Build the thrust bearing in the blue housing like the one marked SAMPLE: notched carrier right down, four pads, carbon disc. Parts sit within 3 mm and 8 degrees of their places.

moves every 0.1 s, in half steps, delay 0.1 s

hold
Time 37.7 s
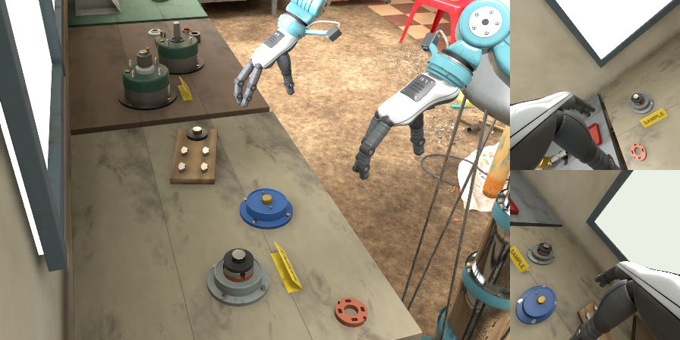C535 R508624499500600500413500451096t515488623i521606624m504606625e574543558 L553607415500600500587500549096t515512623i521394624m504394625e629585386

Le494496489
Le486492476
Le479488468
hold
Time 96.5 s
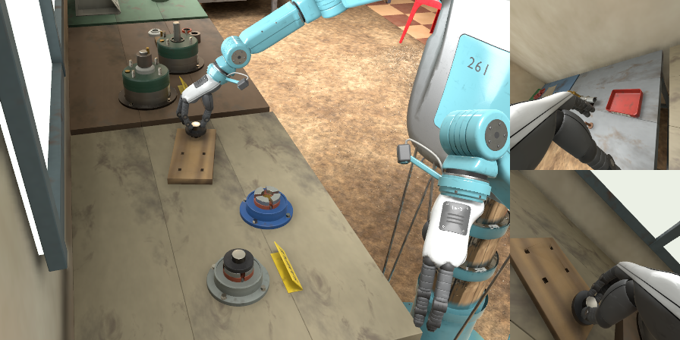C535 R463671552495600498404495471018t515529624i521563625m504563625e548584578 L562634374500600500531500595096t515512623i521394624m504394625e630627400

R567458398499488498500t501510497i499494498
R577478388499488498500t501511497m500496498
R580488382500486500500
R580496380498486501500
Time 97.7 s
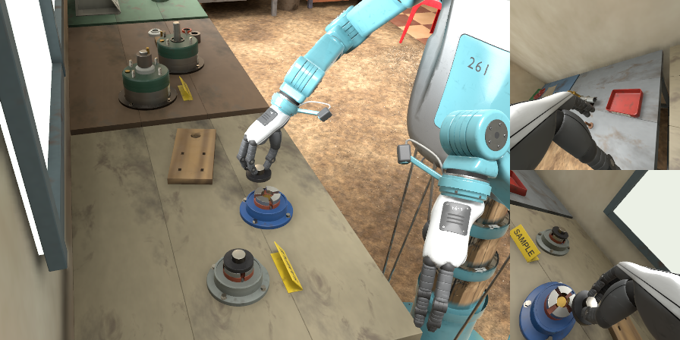C535 R507663483496600497416495446018t516529624i521563625m504562625e560614564 L562634374500600500531500595096t515512623i521394624m504394625e630627400

R512510483
R503510495499500498500
R502506499
hold
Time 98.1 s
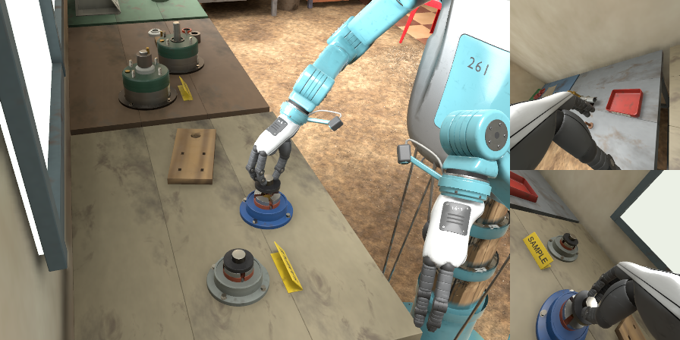C535 R510665479496600497417495445018t516529624i521563625m504562625e561616562 L562634374500600500531500595096t515512623i521394624m504394625e630627400

hold
R500508500
R500516500
R502516499
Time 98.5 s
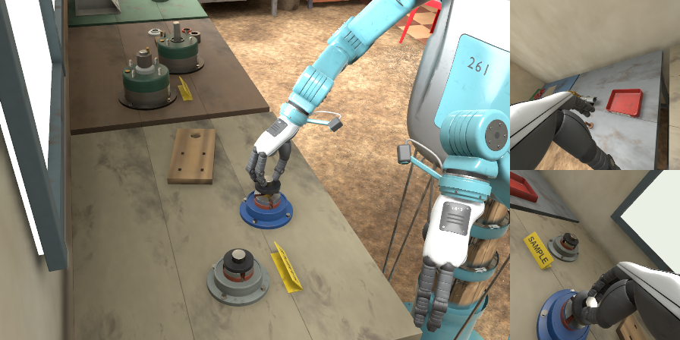C535 R510666479496600497416495445018t516529624i521563625m504562625e562616561 L562634374500600500531500595096t515512623i521394624m504394625e630627400

R500512500
R500510500t500510497
R500510500
R500506500
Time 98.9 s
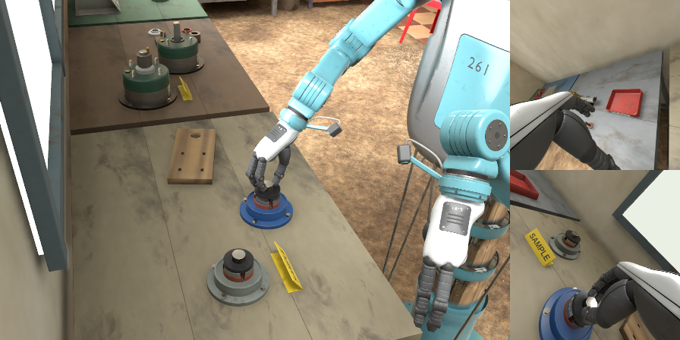C535 R510669479496600497416495445018t516529624i521563625m504562625e562617561 L562634374500600500531500595096t515512623i521394624m504394625e630627400

R500504500
hold
hold
hold
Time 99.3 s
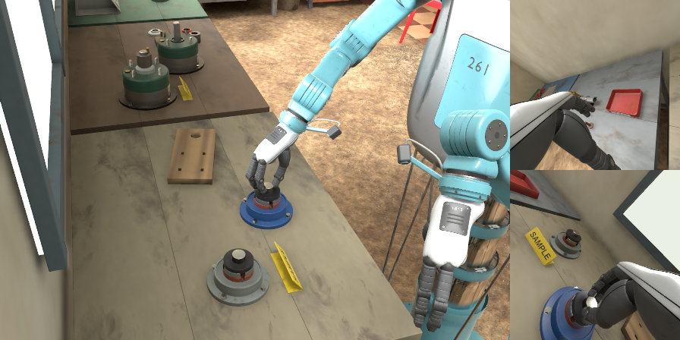C535 R510670479496600497417495445018t515529624i521563625m504562625e562617561 L562634374500600500531500595096t515512623i521394624m504394625e630627400

R500502500t500505499i500497499m500498499
Rt500500501i500499500m500499500
Rt500499500i500501500m500501500
R500496500t500499500i500502500m500502500
R500486500t500498499i500503500m500503500
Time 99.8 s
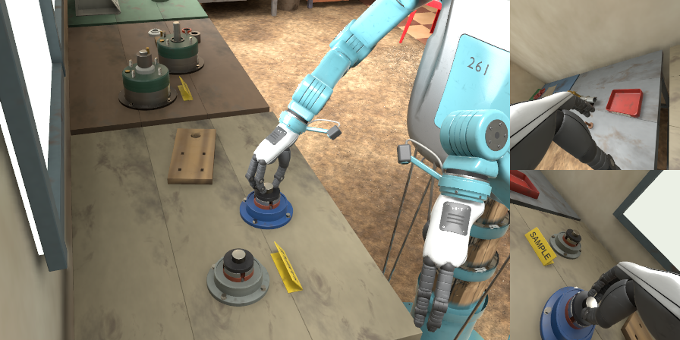C535 R510670479496600497416495445021t515527625i521564625m504564626e562617561 L562634374500600500531500595096t515512623i521394624m504394625e630627400

R498472501t500501500i500499500m500499500e485488510
R492446506t500496500i500504500m500505500
R480424513t500490500i500510500m500511500
R459412525t500485500i500516500m500515500
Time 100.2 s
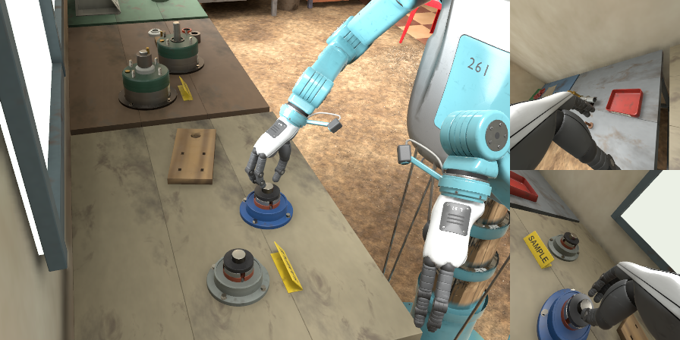C535 R509662480496600497416495445026t515525624i521567625m504567626e558613564 L562634374500600500531500595096t515512623i521394624m504394625e629627400

R443414535t500483500i500518500m500517500
R448434534t500482500i500518500m500518500
R463458524t500482500i500518500m500518500
R482480512
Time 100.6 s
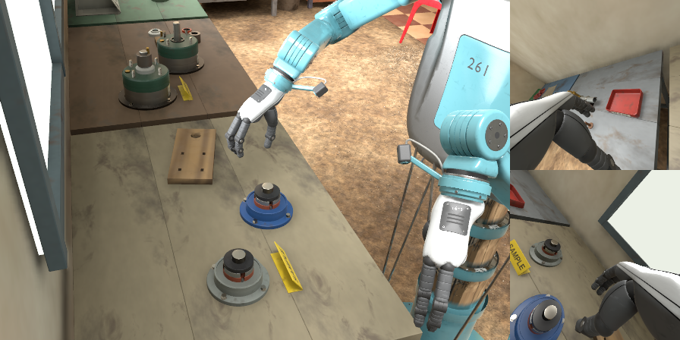C535 R499646487496600497417495445069t515505625i521589626m504589626e551603569 L562634374500600500531500595096t515512623i521394624m504394625e629627400

R493492503
hold
hold
hold
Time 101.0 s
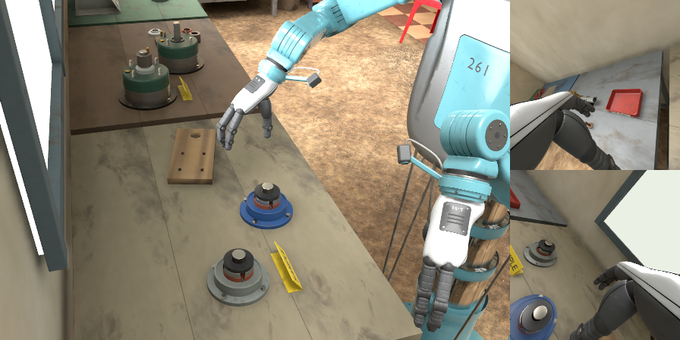C535 R497644488496600497417495445088t515495624i521598626m504598626e550602569 L562634374500600500531500595096t515512623i521394624m504394625e630627400

hold
hold
hold
hold
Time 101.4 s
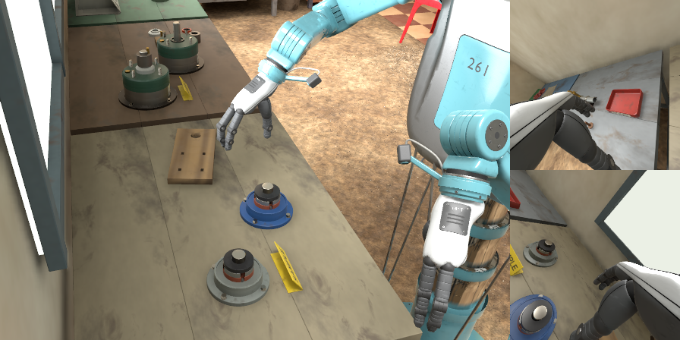C535 R498644488496600497417495445088t515495624i521598626m504598626e550602569 L562634374500600500531500595096t515512623i521394624m504394625e629627400

hold
hold
hold
hold
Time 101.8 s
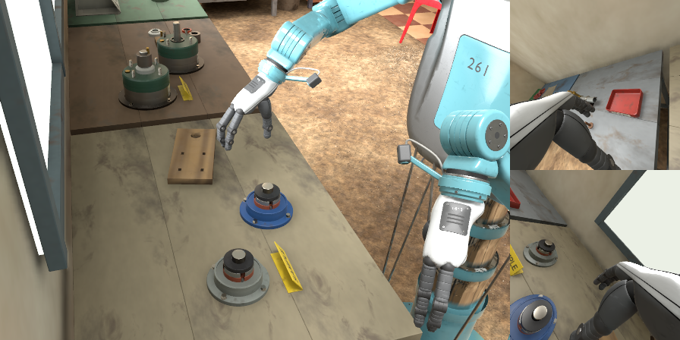C535 R498644488496600497417495445088t515495624i521598626m504598626e550602569 L562634374500600500531500595096t515512623i521394624m504394625e629627400

done
